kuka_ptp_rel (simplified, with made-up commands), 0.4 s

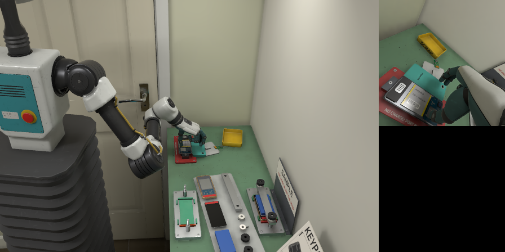R joints -14 33 110 -7 -91 87, 319 -477 59, 0 -3 -100, 22 -98 3, 68, tips 15 5 125, 24 88 125, 6 88 126, -10 40 66, -21 39 60. Torso joints 458. Base. Camera -961 -615 986, 83 10 -55, 12 -99 1

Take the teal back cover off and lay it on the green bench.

PTP_REL {A1 0.81, A2 -1.18, A3 -0.03, A4 -1.20, A5 -0.70, A6 -1.01}
GRIP(67.6)
SET_base({forward -26.2, left -25.2, turn_left 1.24})
